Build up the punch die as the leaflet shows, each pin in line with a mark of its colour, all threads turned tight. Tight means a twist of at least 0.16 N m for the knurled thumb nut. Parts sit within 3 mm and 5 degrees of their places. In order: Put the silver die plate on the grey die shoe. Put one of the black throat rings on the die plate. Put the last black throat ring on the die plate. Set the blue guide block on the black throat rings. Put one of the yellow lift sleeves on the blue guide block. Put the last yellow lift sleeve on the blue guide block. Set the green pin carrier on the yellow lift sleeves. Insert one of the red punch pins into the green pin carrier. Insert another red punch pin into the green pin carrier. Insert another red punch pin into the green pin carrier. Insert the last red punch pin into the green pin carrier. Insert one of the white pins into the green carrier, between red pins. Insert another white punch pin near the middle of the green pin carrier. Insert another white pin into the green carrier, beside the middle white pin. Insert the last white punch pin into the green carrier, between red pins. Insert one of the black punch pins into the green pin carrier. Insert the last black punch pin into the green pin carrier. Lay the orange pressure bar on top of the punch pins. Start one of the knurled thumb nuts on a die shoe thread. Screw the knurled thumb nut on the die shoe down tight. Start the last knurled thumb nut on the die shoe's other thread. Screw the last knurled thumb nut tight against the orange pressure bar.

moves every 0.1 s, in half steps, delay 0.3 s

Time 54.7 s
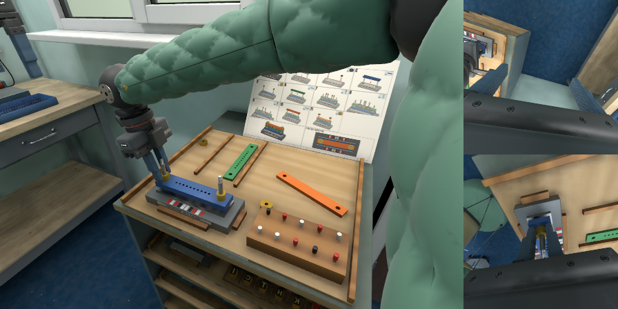C534 R456592361520598491545499590019e547501300 L393531369500600500407500537110e293474290

hold
hold
hold
R499472498501508502500
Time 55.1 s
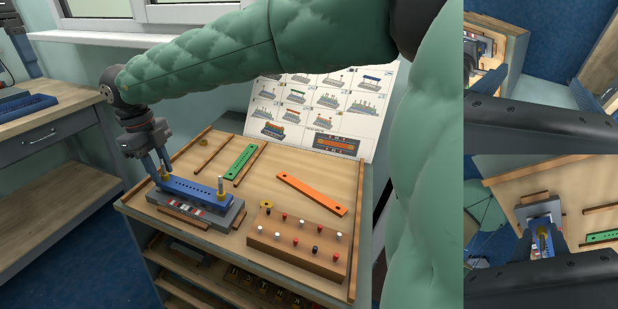C534 R456592361520598491545500590032e547501300 L393531369500600500407500537110e293474290

R499448498502516501500
R501434496504524501500
R501430496505534503500
R507426502505538503500e497468482
R515434508505538503475e497470482
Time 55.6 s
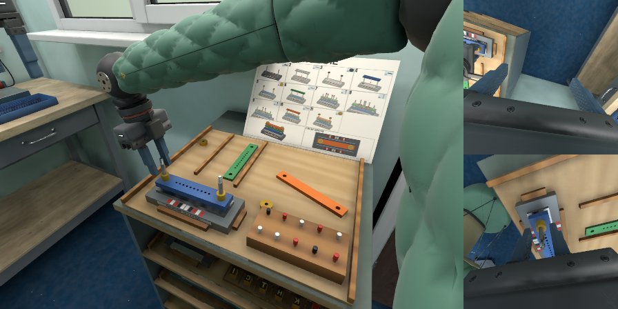C534 R456585361518598490552499586032e547498298 L393531369500600500407500537110e293474290

R533462520507538502500
R551490531506538500500
R558512536504536501500
R556522536505536503500
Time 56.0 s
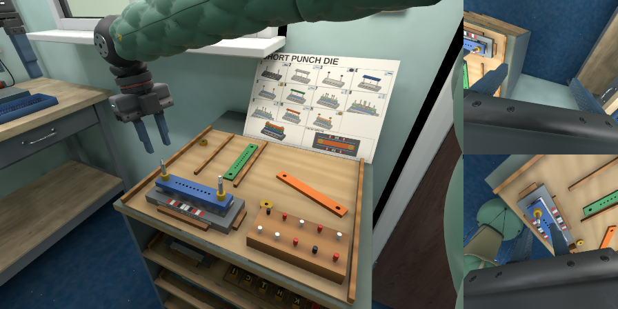C534 R458571363514599490574497568022e548490293 L392531369500600500407500537110e293474290

R555526534507538502500
R553526533507538502500
R555526534507538502500
R555526534507536502500e512520507
